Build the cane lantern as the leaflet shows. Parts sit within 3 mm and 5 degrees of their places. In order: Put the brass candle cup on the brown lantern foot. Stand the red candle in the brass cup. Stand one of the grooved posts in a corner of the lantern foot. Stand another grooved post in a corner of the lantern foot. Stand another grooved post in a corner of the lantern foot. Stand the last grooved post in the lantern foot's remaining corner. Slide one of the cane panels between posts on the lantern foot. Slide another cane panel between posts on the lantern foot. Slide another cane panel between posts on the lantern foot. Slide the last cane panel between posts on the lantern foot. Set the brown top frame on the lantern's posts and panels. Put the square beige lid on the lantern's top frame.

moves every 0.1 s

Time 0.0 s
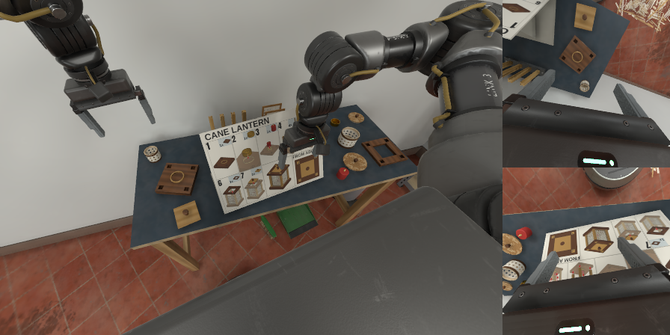C554 R536619341500600500408500460110e594539348 L421587343500600500408500460110e400507285

hold
R500497500 L500497500
R500490500e500491500 L500490500e500491500
R500481500e500482500 L500481500e500481500
R500475499e500475500 L500475499e500475500
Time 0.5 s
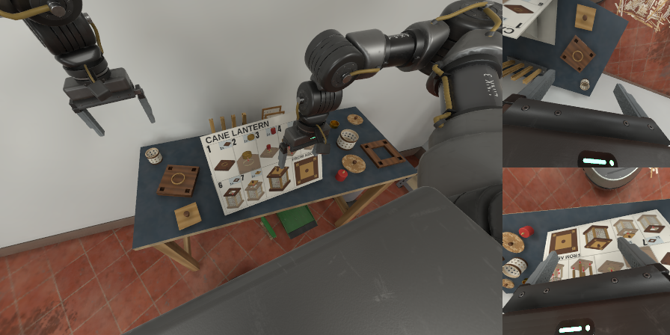C554 R536619341500600500408500460110e594539348 L421586343500600500408500460110e401507284

R500475499e500475500 L500475499e500476500
R500479499e500478500 L500479499e499478500
R500487500e500485501 L499486500e499485501
L499495500
hold
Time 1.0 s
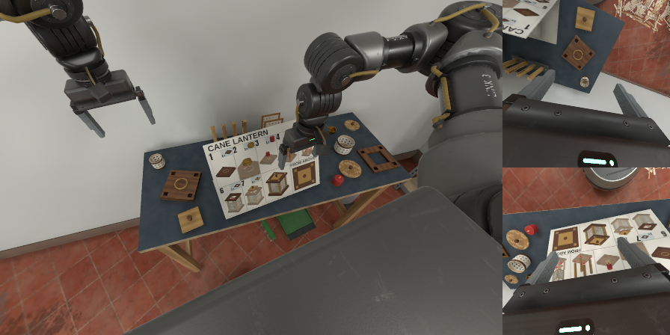C554 R536620341500600500408500460110e594539348 L421587343500600500408500460110e400507285

hold
hold
hold
R500494500e501493499
R499490500e499481497
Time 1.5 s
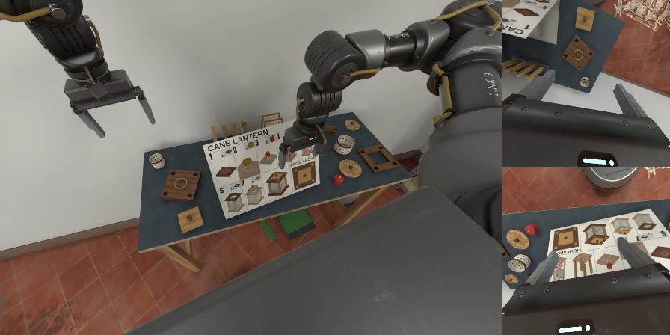C554 R536618341500600500408500460110e594539348 L421587343500600500408500460110e400507285

R496489498500498500500e492456494
R498489499500499500500e486434487
R501487501e485430482
R503487501e487445481
R503489500500501500500e489460484
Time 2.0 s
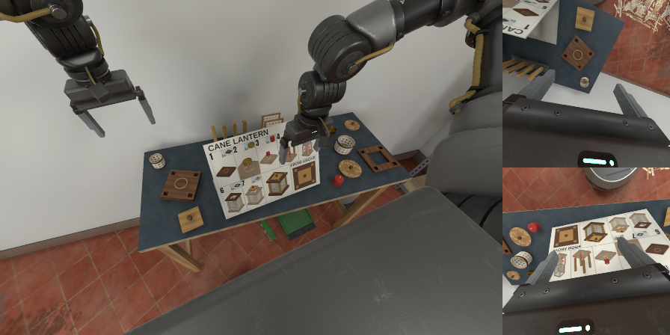C554 R536612342500600500409500459110e589512342 L421587343500600500408500460110e400507285

R502490500e492472488
R501489500e494478489
R500481500e496475485
R500471500
R499471499
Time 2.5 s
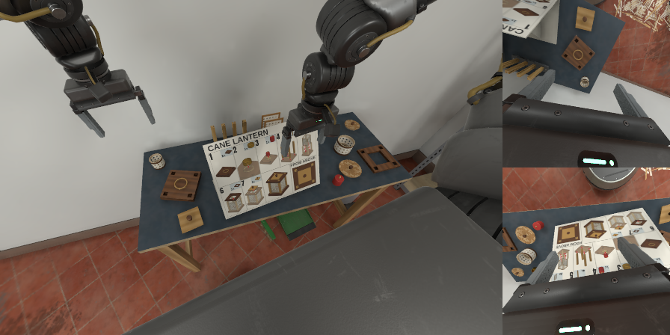C554 R536605341500600500408500460110e586498334 L421587343500600500408500460110e400507285

R500480499e508494492
R501490500e505500497
Re503502500
hold
hold
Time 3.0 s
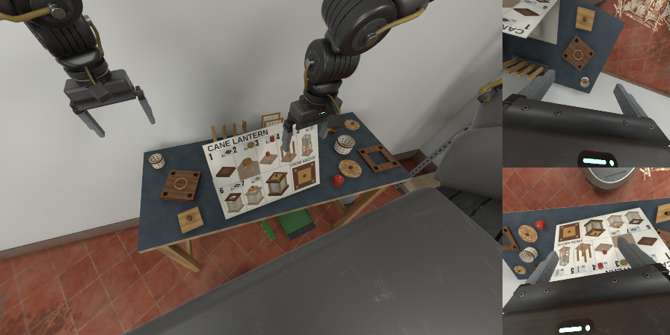C554 R536599341500600500408500460110e588497332 L421587343500600500408500460110e400507285

hold
hold
hold
B503500494
B509500482
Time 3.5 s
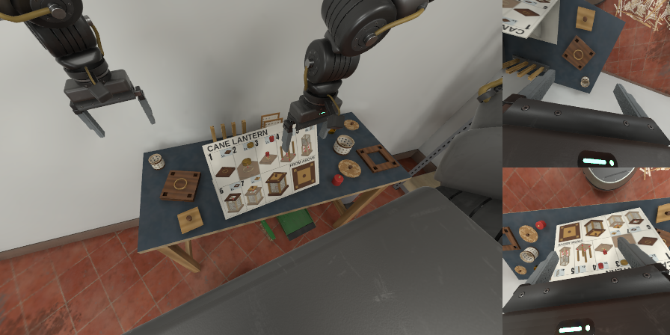C554 R536599342500600500408500460110e588497333 L421587343500600500408500460110e400507284

L501500501 B516500465
R501501502e498497498 B523499451
Re497495497 L503501504 B528498439
R502501502 B532498431
R502500500e498496497 B535498427
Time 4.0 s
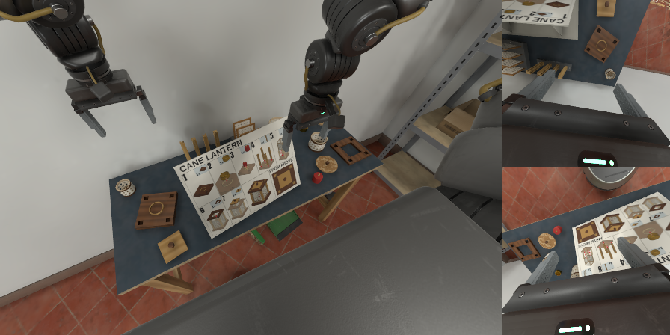C554 R536599341500600500408500460110e588496331 L422587343500600500408500460110e401507285

Re498496497 B535498427
B534498427
L500500500 B532498432
B528498440
B522499454
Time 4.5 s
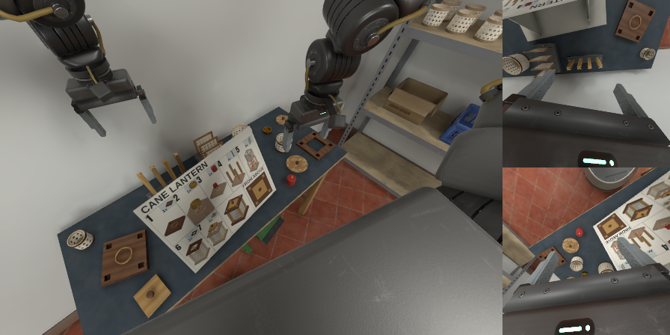C554 R536599341500600500408500460110e586494330 L421587343500600500408500460110e400507282

Re501504502 L500499498 B515499469
R498498497 L498498496 B508499484
Re503508505 L497499495 B502500500
R497499498 B499500514
B499500527
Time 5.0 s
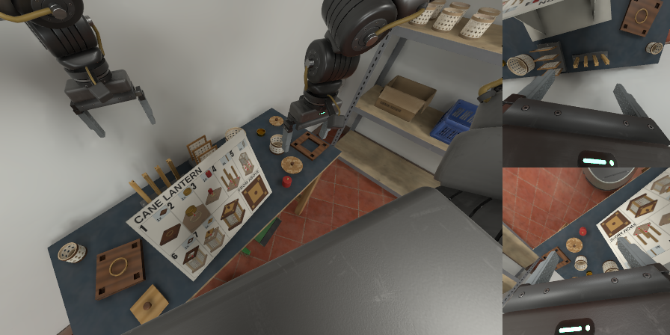C554 R536599341500600500408500460110e589497332 L421587343500600500408500460110e400507286

L498500500 B500500539
B500500550
R498500500 B500500559
R498499499 L498500499 B500500567
L499499498 B500500574
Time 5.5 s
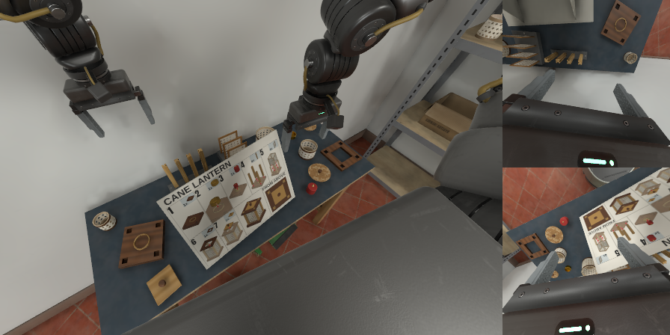C554 R536599341500600500408500460110e591497330 L421587343500600500408500460110e402507287

R499499499 B500500578
B500500581
R499500500 B500500581
L500500499 B500500580
B500500576
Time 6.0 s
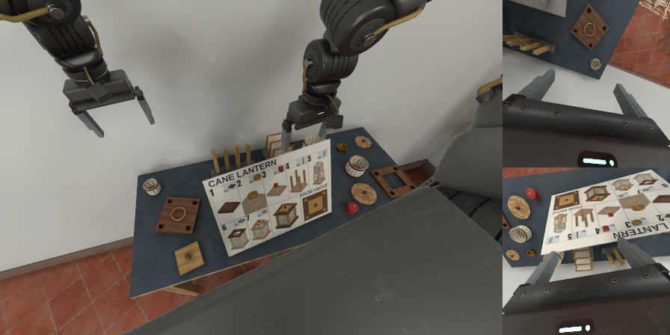C554 R535599341500600500408500460110e591497330 L421587343500600500408500460110e402507287

B500500571
B500499563
B500499555
R502500500 B500499545
L502500501 B500499533
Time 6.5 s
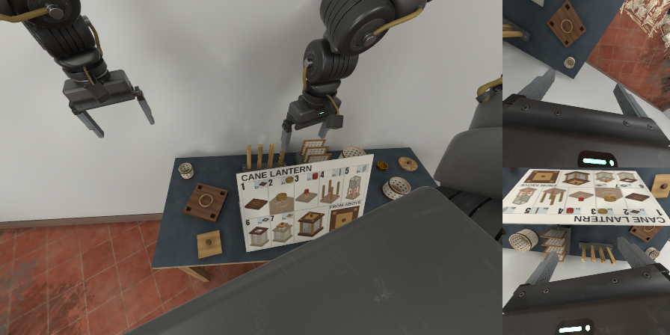C554 R536599342500600500408500460110e588497333 L421587343500600500408500460110e400507285

B500499521
hold
R502500499 L502499501
hold
R501500500
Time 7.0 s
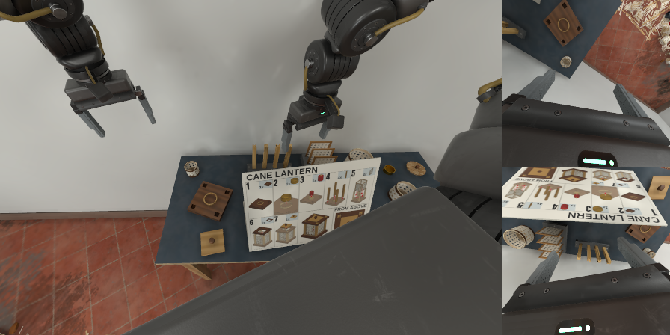C554 R536599341500600500408500460110e588497332 L421587343500600500408500460110e400507285

hold
L499500499
hold
hold
hold
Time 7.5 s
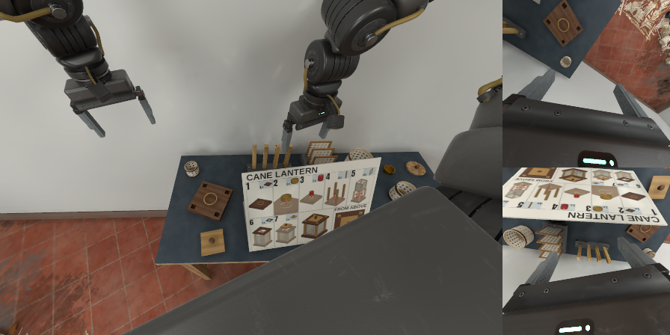C554 R536599341500600500408500460110e588497332 L421587343500600500408500460110e400507285

R506503501500500500460e509509503 L495502496e496497496 B500500500
R514507504500499500460e519519505 L487505491e490494491
R527514507500498500460e535535506 L475509483e477496485
R538519511500497500461e546547504 L467512476
R546523513500497500500e552553498 L460515471
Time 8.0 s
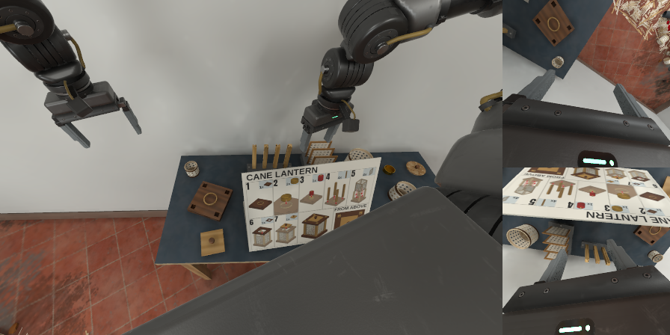C554 R548605345499600499410499457068e601509334 L410591336500600500408500460110e392506279

R549525514500496500500e549547490 L456516470500501500500
R551525513501494499500 L454517469
R551525513501493499500 L454516468500501500500
R550525514501493499500 L455516468
R551526514500492499500 L455516468
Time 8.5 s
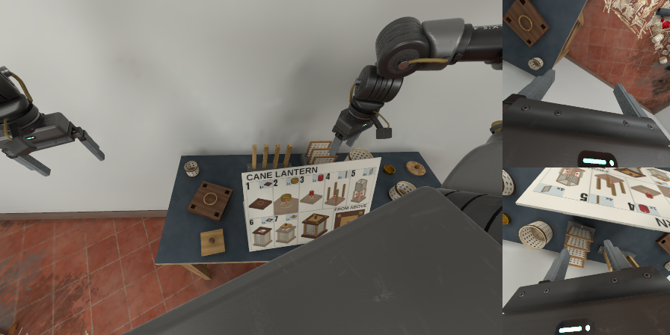C554 R573618352499600500415499448065e623530327 L388599320500600500408500461110e372511265

R551526515500490500500 L457516470
R551526515501489500500 L461515473
R551526515501488499500e522532479 L471511480
R551525514501488499500e517529481 L481507487500501500500
R552526515501488499500e515524483 L491503494
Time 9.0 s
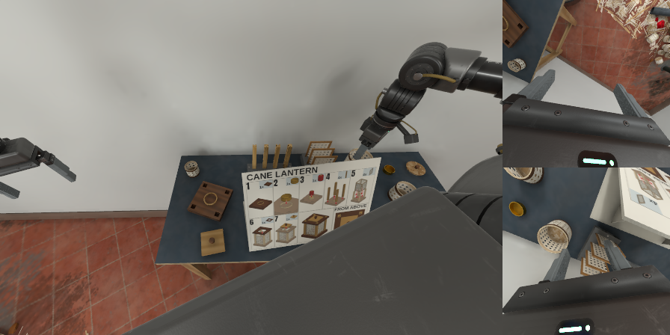C554 R598631358499600499426499433065e635546316 L373605310501600500407501462110e361516253

R552526516501488500500e510517486 L497501498
R551526516501488499500e506512492
R550525516501488499500e503508496
R550525515501489499500e500506500
R550524516501490500500e498506504 Le500500501
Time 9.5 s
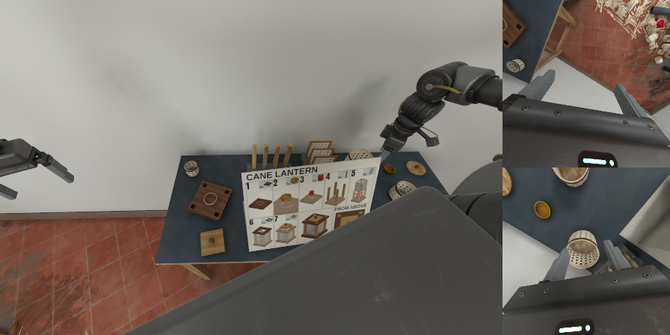C554 R623644365499600499441499419065e638551311 L372605309500600500407500462110e360516252

R550526516501492500500e493507510
R549528515501493499500e490508514
R546532515501494499500e485510520
R543535515501494499500e480516525
R534539513501495500500e477525526
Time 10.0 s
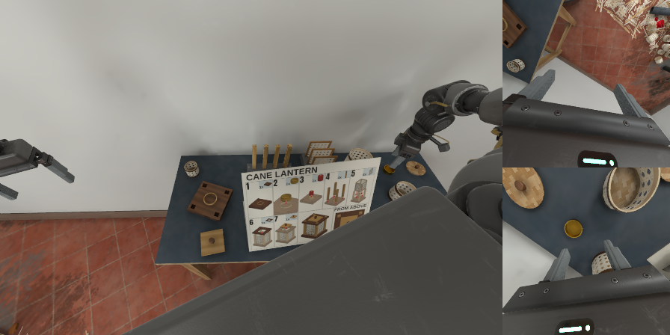C554 R647659371500600499450499414065e632557319 L372605310500600500407500462110e360516252

R526542510501496500500e476532525
R515536507501497500500
R506525504
R500512503
hold
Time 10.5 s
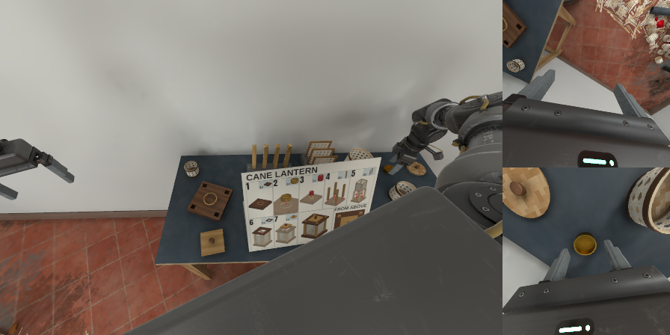C554 R653672373500600500452499412065e624568327 L372605309500600500407500462110e360516252

hold
R499500500
hold
R501503500
R502507500
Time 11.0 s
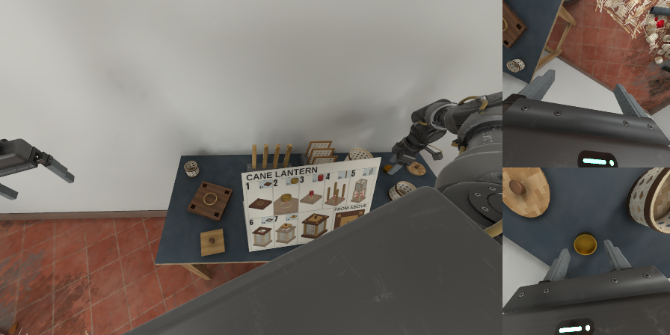C554 R653673373500600500452500412065e623568327 L372605310500600500407500462110e360516252

R502512500
R502514501
R500511500
R500506500
hold
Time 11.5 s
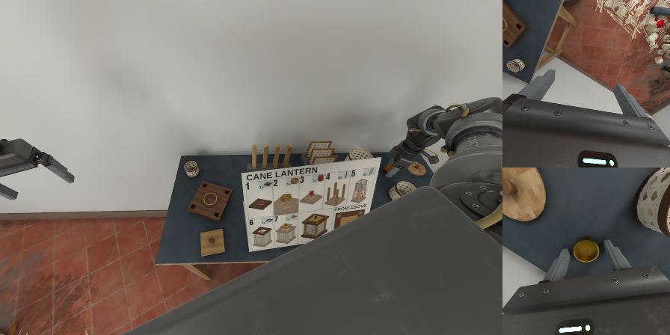C554 R653678373500600500452500412065e621574328 L372605309500600500407500462110e360516252

hold
R500499500
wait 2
R500500500500500500460
R500500500500500500460
R500500500500500500460
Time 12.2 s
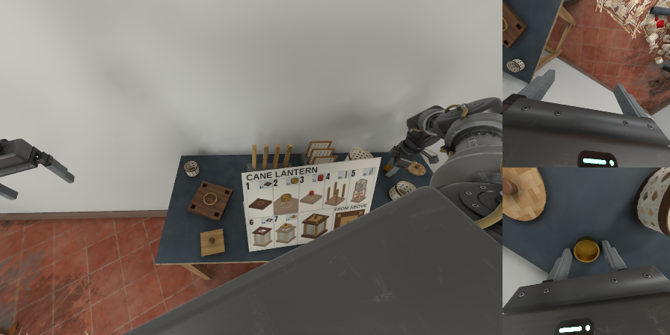C554 R653678374500600500452500412049e621574328 L372605310500600500407500462110e360516252

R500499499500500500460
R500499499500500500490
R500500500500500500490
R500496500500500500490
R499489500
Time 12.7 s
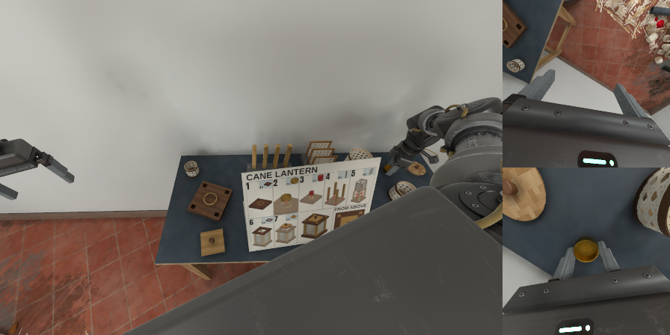C554 R653677374500600500453500412043e621573328 L372605310500600500407500462110e360516252

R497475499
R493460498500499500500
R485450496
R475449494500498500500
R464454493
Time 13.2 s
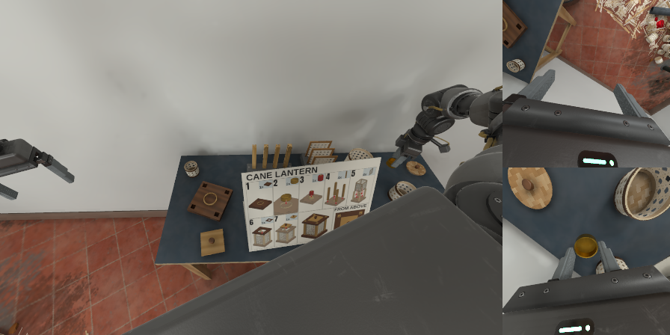C554 R649661373500600500453500412044e631558321 L372605310500600500407500462110e360516252

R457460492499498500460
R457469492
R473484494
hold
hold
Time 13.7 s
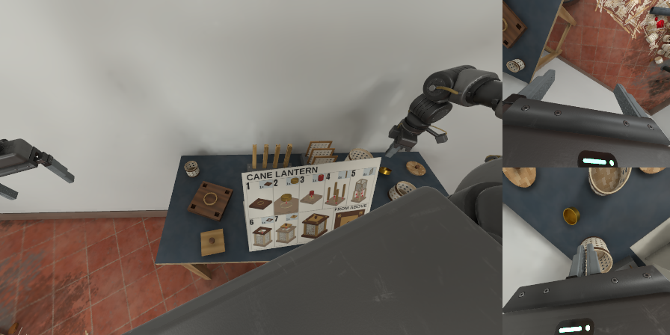C554 R633646369500600500455500411000e636554314 L372605310500600500407500462110e361516252

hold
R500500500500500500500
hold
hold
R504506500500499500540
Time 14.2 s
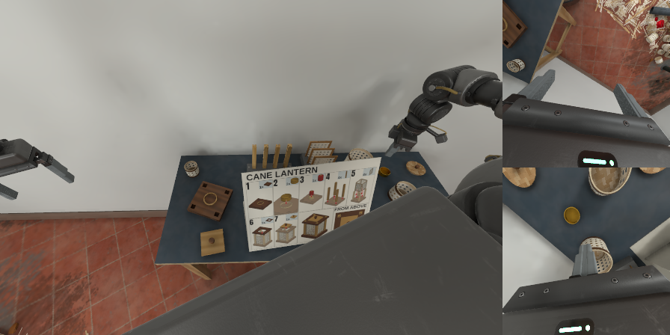C554 R633646369500600500455500411000e636554314 L372605310500600500407500462110e361516252

R509515501500498500540
R516529501500493500540
R522541502500489500540
R526547501500486500532
R526546502500486500500
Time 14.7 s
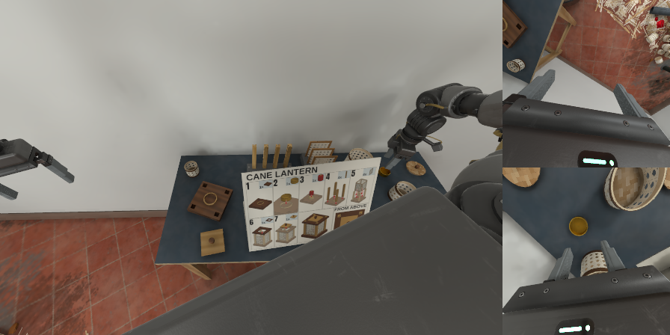C554 R639659370500600499465500406054e632558319 L372605310500600500407500462110e360516252

R520535501501490500500
R513523501501495500500
R506511500501498500500
R502503500
hold
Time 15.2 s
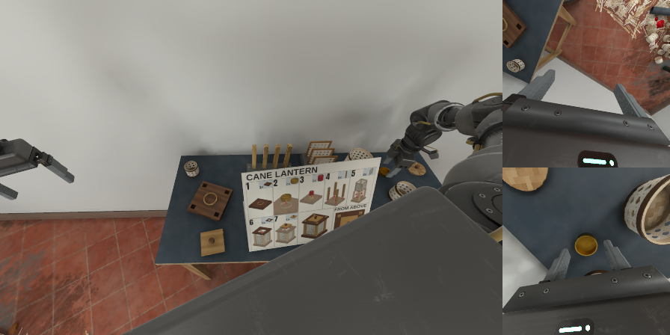C554 R647672370500600500477500403064e628565323 L372605310500600500407500462110e360516252

hold
hold
R500505500
R500510500
R500514499
R500513500
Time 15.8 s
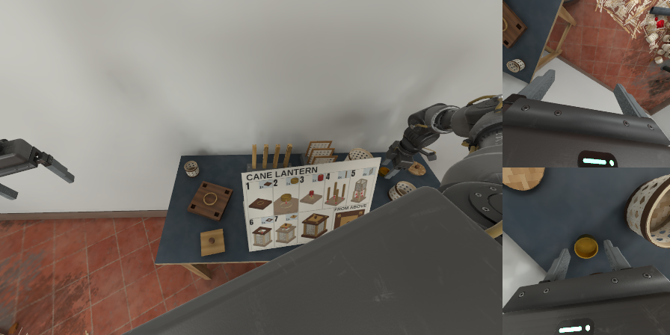C554 R647675371500600500477500403064e627567324 L372605310500600500407500462110e360516252

R500509500
hold
hold
hold
hold
R500499500500500500460
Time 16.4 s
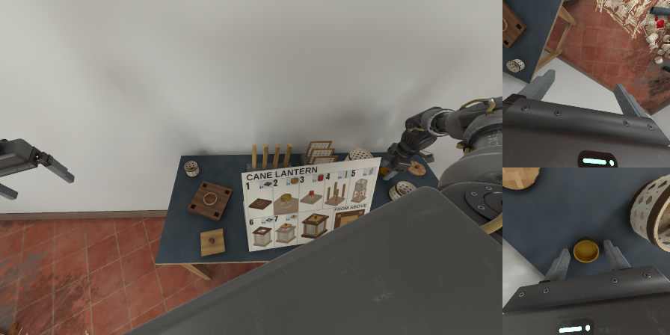C554 R647678371500600500477500403064e626569325 L372605310500600500407500462110e360516252

R500499500500500500460
R500500499500500500460
R500500499500500500460
R500500499500500500490
R500500500500500500490
R500499500500500500490
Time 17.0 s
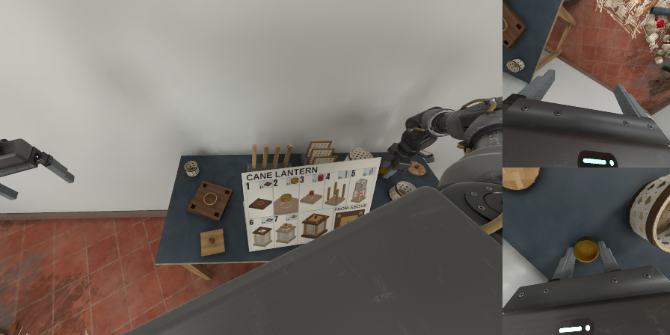C554 R647678370500600500477500403043e626568325 L372605310500600500407500462110e360516252

R500493500
R499483500
R496467500
R492454499
R484447497
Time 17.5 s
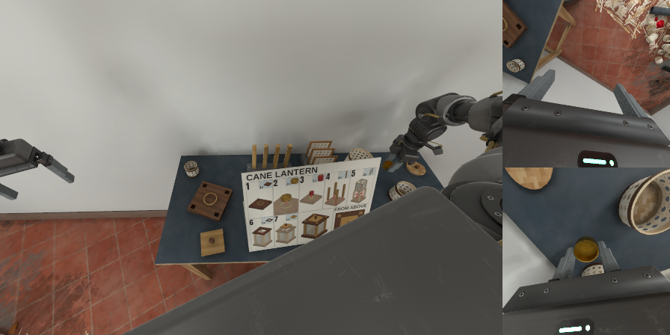C554 R645663370500600501477501403043e631561320 L372605309500600500407500462110e360516252

R476447495
R468451494
R461456493
R454462491
R450468491
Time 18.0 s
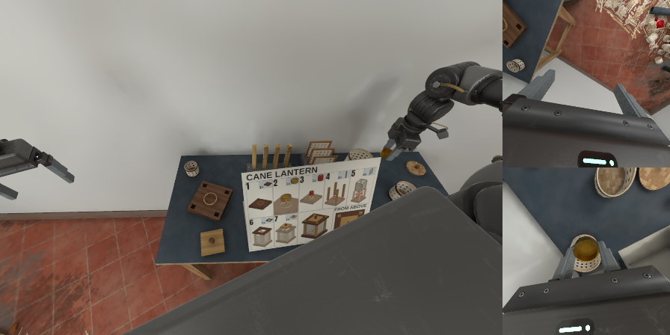C554 R627641367500600501477501403043e638554311 L372605310500600500407500462110e360516252

R447473490
R444477490
R443482489e491492514 Le500500500
R441485489
R441487490
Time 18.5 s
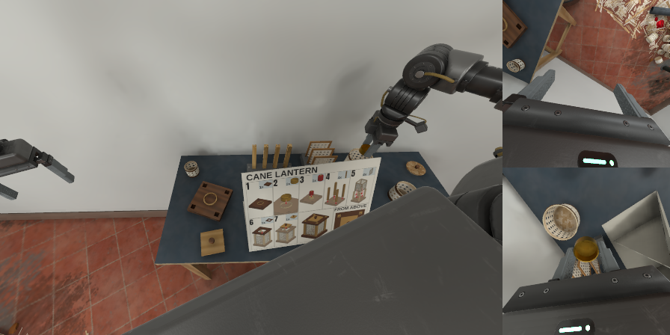C554 R599631362500600501477501403043e635550315 L372605310500600500407500462110e360516252

R440491489e479488526
R440493489e476481529
R439493488e470479532
R440493488e465478533
R440494488e462479533
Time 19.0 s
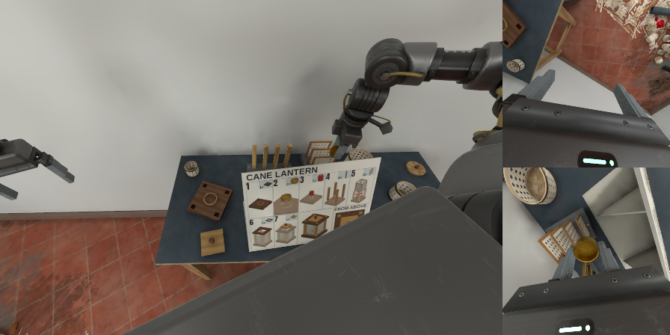C554 R573628357500600500477501403043e623542329 L372605310500600500407500462110e360516252

R440494489
R440494489
R441494489
R440494489e447488528
R441494488e444487524
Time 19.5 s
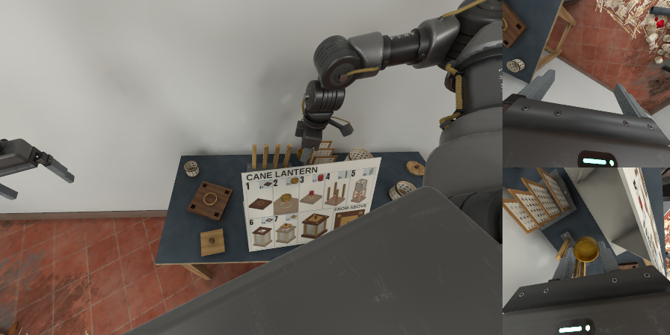C554 R540625351500600500477500403043e599535345 L372605310500600500407500462110e360516252

R441494488e442488521
R441495489
R441497489
R441500489
R441502489
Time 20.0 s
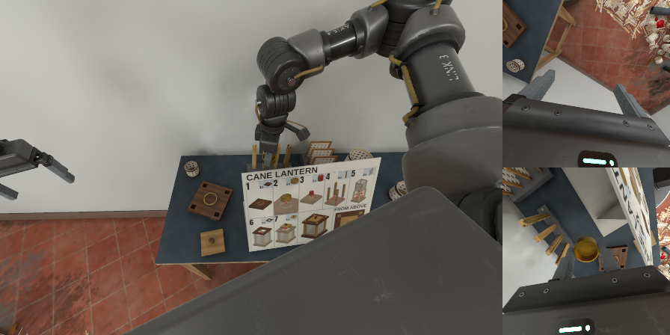C554 R514623347500600500477500403043e569531354 L372605310500600500407500462110e360516252

R441505489e439501503
R441508489e438502499
R442512489
R444517489
R446523490
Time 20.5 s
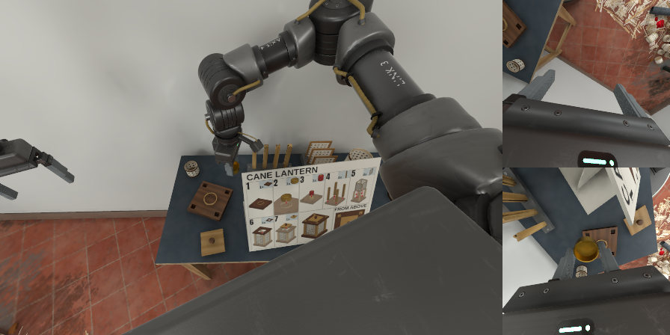C554 R482629341501600500477500403043e539535353 L372605310500600500407500462110e361516252

R450529491
R455536492
R461543493
R470549495e466535488
R478554497e473542488
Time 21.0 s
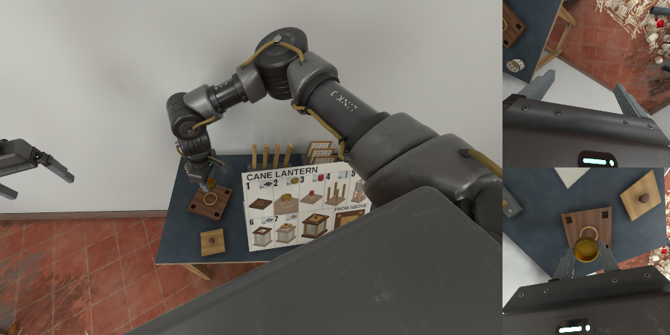C554 R462649337501600500477500403043e516550347 L372605310500600500407500462110e361516252

R487555498
R494553499
R499542500
R501527501
R501512501
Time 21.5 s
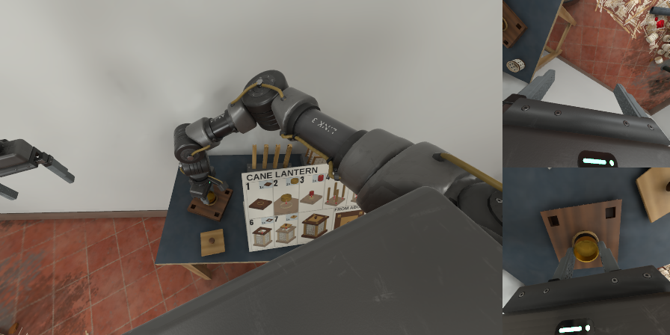C554 R459669337500600500477500403043e510567343 L372605309500600500407500462110e360516252

hold
hold
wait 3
R500500500
R500501501
R500503501
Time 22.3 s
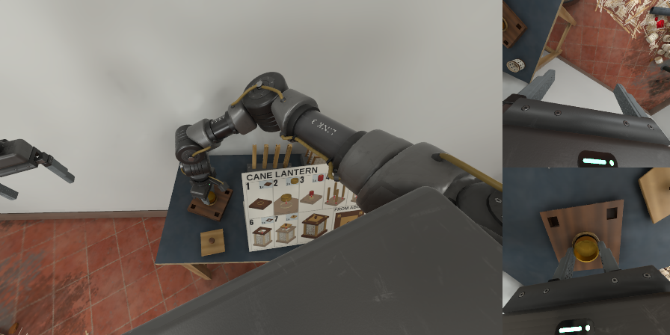C554 R459671337500600500477500403043e510568343 L372605310500600500407500462110e360516252

R501505501
R501506500
R500506500
R500504500
hold
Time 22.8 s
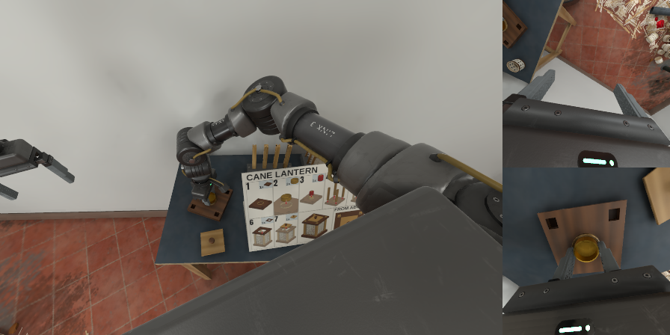C554 R459673337500600500477500403043e510570342 L372605310500600500407500462110e360516252

R500501500
hold
hold
R500501500500500500515
hold
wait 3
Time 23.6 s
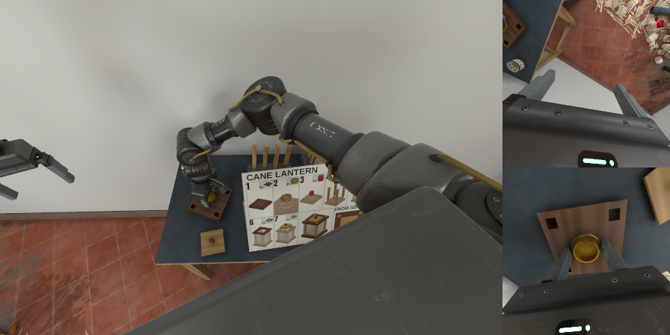C554 R459673337500600500477500403058e510570342 L372605309500600500407500462110e361516252

hold
R500496499
R500489500
R505479504
R515469510e518475514
R525463517e526467518
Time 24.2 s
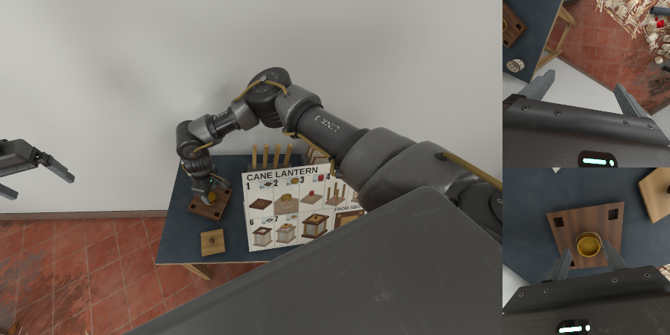C554 R462666339500600500477500403058e513565345 L372605310500600500407500462110e361516252

R533461522
R538462525
R540464526
R543467525
R546471523500499500500
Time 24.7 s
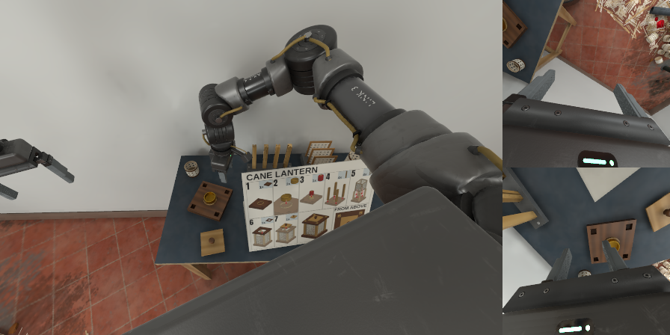C554 R480647351500600500477500403058e534549354 L372605310500600500407500462110e360516252

R550476520e551478508
R552480519e552480505
R554483517499499499500e552484502
R556486516e553487499
R556489514500499499500
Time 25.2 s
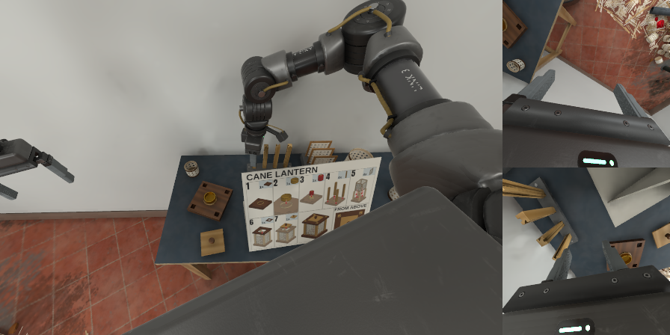C554 R503638359500600500479500402058e560540356 L372605310500600500407500462110e360516252

R557491513500499500500
R558492513500499500500
R559493513500498500500
R558495511e549496485
R558496510500498499500e549495482
